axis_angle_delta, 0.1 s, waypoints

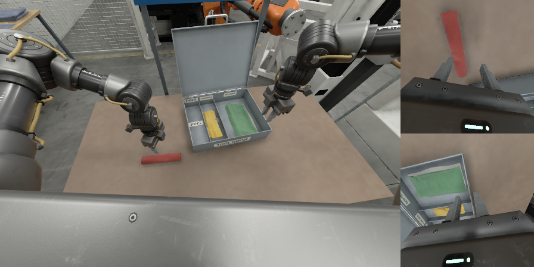R 500 -267 1042, 0 1 -100, -96 -29 -1, 30. L 411 206 920, 0 0 -100, 98 -22 0, 63. Base. Head 2 58. Camera 119 2 1496, 53 2 -85, 4 -100 0

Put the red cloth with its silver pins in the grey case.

right position: 0.1 0.0 0.0
left position: -2.5 1.2 -2.3; rotation: 0.00 -0.01 1.00 15.4
base: 0.0 0.0 0.0
head: 0.1 0.0
